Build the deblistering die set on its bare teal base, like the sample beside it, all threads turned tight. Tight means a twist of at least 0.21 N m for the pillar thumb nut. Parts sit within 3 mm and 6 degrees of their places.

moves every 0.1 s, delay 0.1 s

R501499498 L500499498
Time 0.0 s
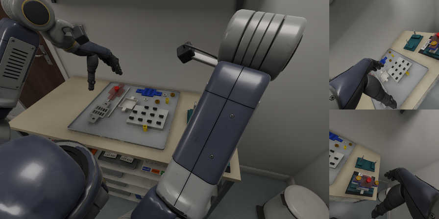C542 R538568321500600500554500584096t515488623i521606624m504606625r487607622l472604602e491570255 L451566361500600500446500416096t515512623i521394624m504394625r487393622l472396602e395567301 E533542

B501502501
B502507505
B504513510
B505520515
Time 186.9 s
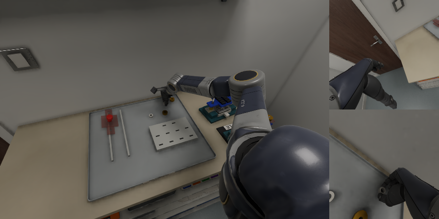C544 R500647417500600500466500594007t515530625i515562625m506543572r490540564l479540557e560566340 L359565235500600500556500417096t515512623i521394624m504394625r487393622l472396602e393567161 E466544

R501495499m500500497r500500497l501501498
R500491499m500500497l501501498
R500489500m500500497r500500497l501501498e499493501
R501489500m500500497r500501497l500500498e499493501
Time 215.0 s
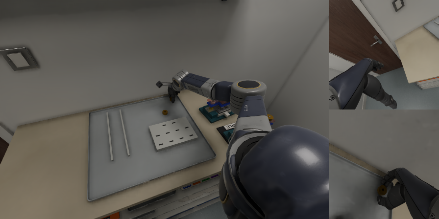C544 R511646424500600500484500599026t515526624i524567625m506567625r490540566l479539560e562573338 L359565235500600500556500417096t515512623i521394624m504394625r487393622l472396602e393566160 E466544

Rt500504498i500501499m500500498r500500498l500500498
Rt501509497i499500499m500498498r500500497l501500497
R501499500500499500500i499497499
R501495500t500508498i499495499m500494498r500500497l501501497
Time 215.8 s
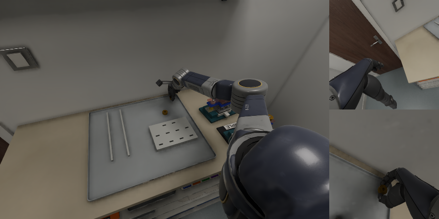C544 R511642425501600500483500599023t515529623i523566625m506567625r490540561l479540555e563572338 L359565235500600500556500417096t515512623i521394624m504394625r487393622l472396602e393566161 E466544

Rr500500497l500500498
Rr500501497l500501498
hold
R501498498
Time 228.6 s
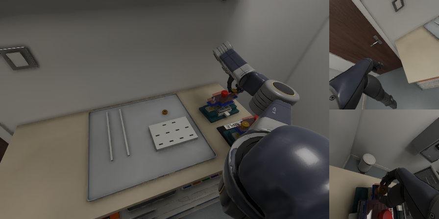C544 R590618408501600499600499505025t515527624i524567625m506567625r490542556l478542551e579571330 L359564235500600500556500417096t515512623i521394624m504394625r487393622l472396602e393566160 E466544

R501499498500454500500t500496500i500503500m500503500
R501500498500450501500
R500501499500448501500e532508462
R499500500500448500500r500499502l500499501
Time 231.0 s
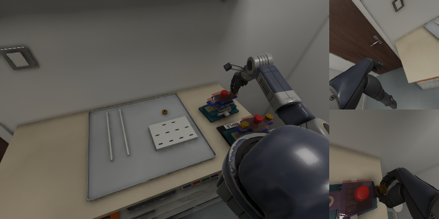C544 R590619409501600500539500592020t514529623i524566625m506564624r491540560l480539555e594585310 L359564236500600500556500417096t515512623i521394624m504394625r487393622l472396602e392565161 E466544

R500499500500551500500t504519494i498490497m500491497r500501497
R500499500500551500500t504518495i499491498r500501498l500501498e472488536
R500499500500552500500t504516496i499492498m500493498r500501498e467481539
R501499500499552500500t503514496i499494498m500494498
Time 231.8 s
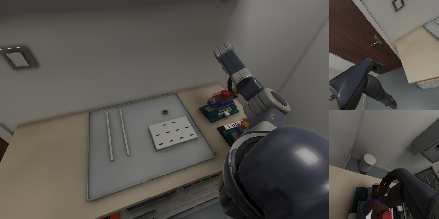C544 R590618409501600500600499499023t513527624i523566625m506565625r490541557l479540552e577577330 L359564235500600500556500417096t515512623i521394624m504394625r487393622l472396602e393566161 E466544

R501500498499454501500t501497500i500504500m500503500
R500500498499450501500i500502500m500503499e535513463
R500500498500449500500
R500500498500449500500
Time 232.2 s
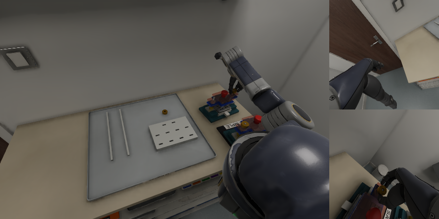C544 R590618409501600500579500561030t514524624i523569625m506568625r490541558l478539552e591583315 L359564235500600500556500417096t515512623i521394624m504394625r487393622l472396602e392566161 E466544

R500499499500450501500t501499500m500501500r500500502l501500502e517506474
R500499499500452501500i500501500m500502501r500498503l500501504e513500481
R501499499500453500500r500499506l500500504e508497489
R501499499500454500500l500499503
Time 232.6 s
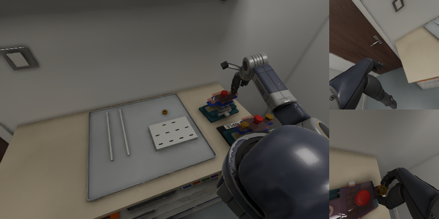C544 R590619409501600500517500598031t514523624i523570625m506570625r490540560l479539555e597584307 L359564236500600500556500417096t515512623i521394624m504394625r487393622l472396602e392566161 E466544

R500499499500456501500l501499503
R500499499501456501500r500500502
R501499500501456500500t500501500m501498500r500500502l500501502
R500499499501468500500t500505500i500496500m501495500
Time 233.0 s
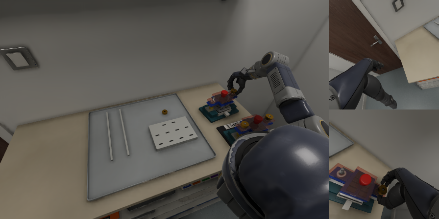C544 R590618409500600500453500588032t515523624i523570625m506570625r490540565l479539558e592581314 L359564236500600500556500417096t515512623i521394624m504394625r487393622l472396602e392566161 E466544

R499500499
Rm500496500
Rt501501500i500501500m500499500
Rt501512497i500496499m499494498r500501498l501500499
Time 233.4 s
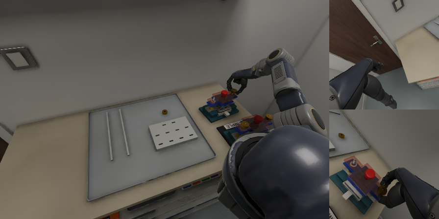C544 R590619409500600501436499577026t515526624i523567625m507566626r490540566l478539559e591579317 L359564235500600500556500417096t515512623i521394624m504394625r487393622l472396602e392566161 E466544

R500499499t502521494i499491498m499490496r500500497l501500497
Rt502523492i499490497m499488495
Ri499490497m500488495r500500497
Rt503521494i499491498m500489496r500500497l500500498
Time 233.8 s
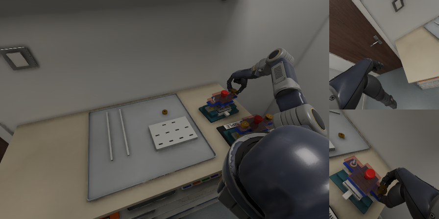C544 R590619408500600501436499577021t514529624i524565625m506565625r490540563l479539557e591579317 L359564236500600500556500417096t515512623i521394624m504394625r487393622l472396602e392566161 E466544

Rt503520494l500500498
Rt502519494i499492498m499490496r500500497l500501498
R499498499t502517495i499493498m499492497l500501498
Rt502514496i499495498m500493497r500501497l500501498
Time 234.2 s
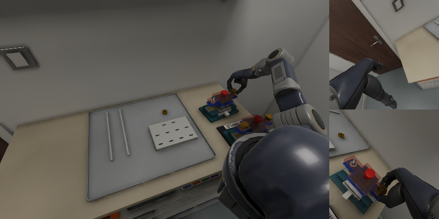C544 R590619409500600501436499577022t514528624i524565625m506565625r491540559l479540554e591579317 L359564236500600500556500417096t515512623i521394624m504394625r487393622l472396602e392566161 E466544

Rt502512497i499496499m500494498l500501498
Rt502511497i499497499l500501498
Rr499501498
R499498498500506500500t501511497m500495498l500501499e505501495
R500499499500523500500m500494498r499501499
R500499498500538500500t502513497i499496499r500502499
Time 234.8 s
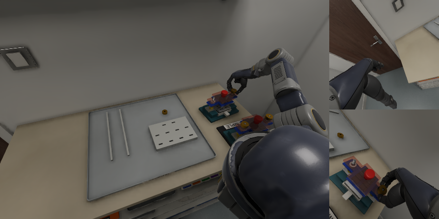C544 R590619408500600500443500582023t514527624i523565625m506565625r490541556l478542551e593581313 L359564235500600500556500417096t515512623i521394624m504394625r487393622l472396602e392566161 E466544

R499499498500545500500t502514497i499495499m500493498e506522480
R499499499500546500500m499492497e493528492
R499499499500547500500
R500499499500549500500t502511497i500495499m500493497
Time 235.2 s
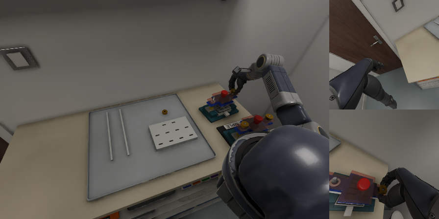C544 R590619408501600500514500599022t514528624i523566625m506565626r490543556l478542551e593591308 L359564236500600500556500417096t515512623i521394624m504394625r487393622l472396602e392566161 E466544

R500499499500550500500t502510498i500496499
R500499499500551500500t502509498m500494498
R500499499500551500500
R500499499499551500500t501508498i499497499m499495498
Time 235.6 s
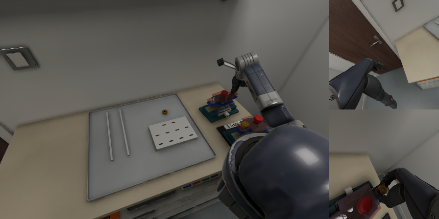C544 R590619409500600500571500570023t514528624i524565625m507565625r490543556l478542551e586590317 L359564236500600500556500417096t515512623i521394624m504394625r487393622l472396602e392566161 E466544

R500499499499552500500m500495498e469477539
R500499499499551500500t501508498i499498499
R500498498499537499500t501503500i500499500m500498500
Rt501500500i501500500m500501500
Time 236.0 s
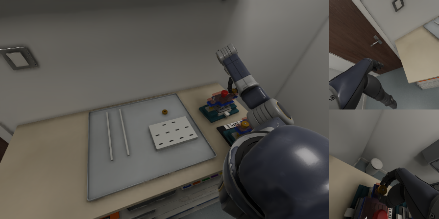C544 R590618409500600500600500504023t514527624i523566625m506565625r490543556l478542551e573581331 L359564235500600500556500417096t515512623i521394624m504394625r487393622l472396602e392566161 E466544

R501498498499489500500t501498500i500502500m500501500
R501499498500467500500t501497500i500503500m500503500e528514477
R501500497500455500500t500496500i500504500m500503500
R500500498499450501500i500502500m500504500
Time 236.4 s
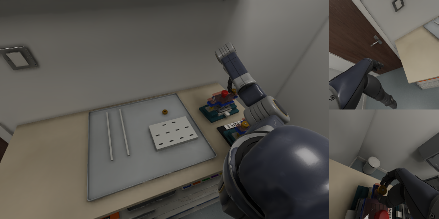C544 R590618409501600500596499529028t515525625i524568625m506568626r490543556l478542551e582586323 L359564235500600500556500417096t515512623i521394624m504394625r487393622l472396602e393566161 E466544

R500500499500449501500t500498500i500501500r500499502l500500503e527514466
R500500499500449500500r500498506l501498505
R500499499500450500500t501500500r500498504l501496505e517505475
R500499499501451501500r500498507l501498504
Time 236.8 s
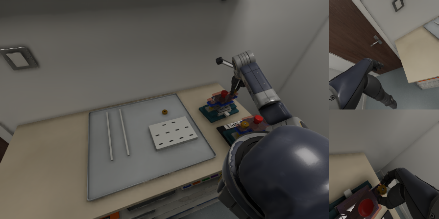C544 R590619408501600499540500592033t515523625i524570625m506571626r490541560l479540555e592590310 L359564236500600500556500417096t515512623i521394624m504394625r487393622l472396602e392566161 E466544

R501499499501452501500l500500502
R501499499500453501500r500500504l500500503e504490502
R501499500500454500500r500500502l500500502
R501499500501454500500
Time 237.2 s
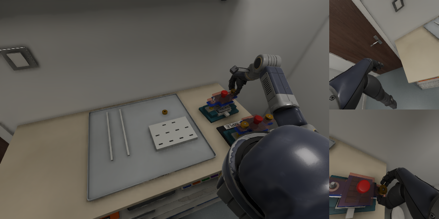C544 R590618408501600500479500598033t515523625i524570625m506571626r490540565l478539558e593587311 L359564236500600500556500417096t515512623i521394624m504394625r487393622l472396602e392566161 E466544

R500500499501458500500t500505500i500497501m500495500r500500501
R499499499501474500500t500506500i500496501m500494500
Ri500495500
R500499498500499500500t500504499i500498499m500498499
